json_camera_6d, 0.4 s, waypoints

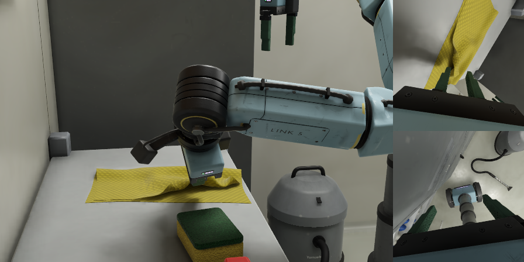R 205 -221 1325, 1 96 29, 61 -24 76, 110. L -3 57 846, -4 46 89, -24 -87 43, 36. Camera 1314, -1 -96 -29
{"right": {"position": [0.205, -0.221, 1.325], "rotation": [-0.792, -0.173, 0.585, 0.610, -0.238, 0.755], "gripper": 0.110}, "left": {"position": [-0.003, 0.057, 0.846], "rotation": [-0.970, 0.192, -0.147, -0.238, -0.869, 0.433], "gripper": 0.036}}

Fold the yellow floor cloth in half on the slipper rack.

{"right": {"position": [0.205, -0.221, 1.325], "rotation": [-0.792, -0.173, 0.585, 0.610, -0.238, 0.755], "gripper": 0.110}, "left": {"position": [-0.006, 0.044, 0.822], "rotation": [-0.909, 0.300, -0.289, -0.411, -0.763, 0.499], "gripper": 0.039}}
